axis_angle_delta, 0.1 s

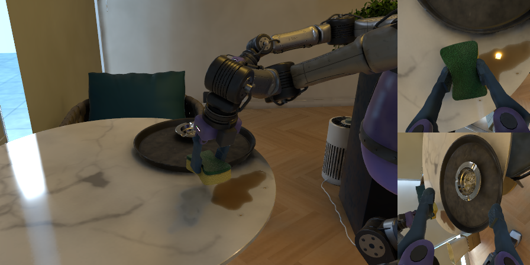R 563 193 870, 14 78 -61, -11 -60 -79, 100. L 357 517 827, 32 -11 -94, -35 -94 -1, 41. Camera -67 1045 1175, 60 -70 -38, -76 -65 -1

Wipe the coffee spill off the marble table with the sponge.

right position: 0.0 0.0 0.0; gripper: 10.0
left position: -1.0 -2.9 -0.3; rotation: -0.02 0.00 -1.00 2.6; gripper: 4.0
